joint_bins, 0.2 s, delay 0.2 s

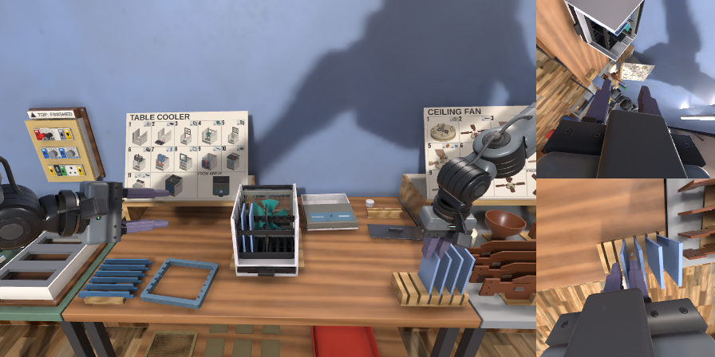R joints -13 52 -60 104 -3 -55 110, 157 -281 135, 14 -10 -99, -59 -81 0, 15. L joints 16 54 -45 77 -49 41 114, 404 246 323, 14 -92 -35, 33 -29 90, 44. Torso joints 772. Base. Camera -100 330 608, 76 -48 -44, -55 -83 -3

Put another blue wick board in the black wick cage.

128 128 128 128 128 128 128 0 128 128 128 128 128 128 128 120 128 128 128 128
